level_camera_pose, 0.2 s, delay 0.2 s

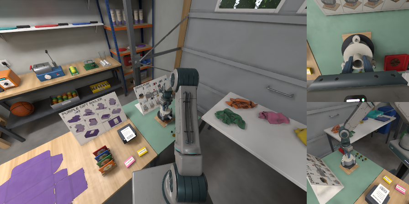R 109 671 639, 0 100 0, 78 0 62, 29. Base. Camera 822, 0 68 73, 100 0 0
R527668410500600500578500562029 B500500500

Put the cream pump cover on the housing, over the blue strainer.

R527668410500600500578500563000
